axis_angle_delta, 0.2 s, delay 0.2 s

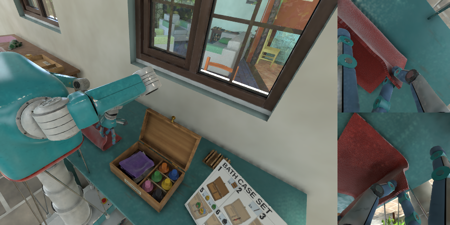R 283 -68 102, -29 16 -95, -96 -2 29, 0, tips 0 -2 124, 76 0 122, 0 10 125, -75 0 122. L 283 151 99, -29 -15 -95, -96 1 29, 0, tips 0 5 124, 85 0 118, 0 -4 127, -83 0 119. Base. Camera -80 -699 811, 67 42 -61, 59 -80 10

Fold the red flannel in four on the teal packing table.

right position: 2.8 -0.1 -1.3; rotation: -0.20 0.97 0.15 8.7; thumb: 0.0 2.5 -1.9; index: 0.0 0.0 0.0; middle: 0.0 -3.6 -3.0; ring: 0.0 0.0 0.0
left position: 2.9 0.1 -1.3; rotation: 0.28 0.95 -0.12 8.2; thumb: 0.0 -2.6 -1.9; index: 0.0 0.0 0.0; middle: 0.0 4.0 -3.1; ring: -0.2 0.0 -0.2
base: 0.0 0.0 0.0
